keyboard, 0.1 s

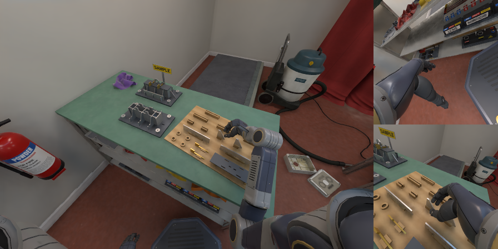R 198 536 408, -41 89 20, 30 -8 95, 15, tips 15 32 124, 23 62 125, 7 62 125, -10 40 66, -22 39 59. L -274 987 -35, 0 100 0, 6 0 -100, 96, tips 15 12 123, 21 -106 124, 4 -106 125, -13 -107 122, -28 -104 102. Base. Head -4 49. Camera 1509, 0 76 65, 100 0 0

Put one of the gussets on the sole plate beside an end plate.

R> d14 f2 s4 e4 j1 x1
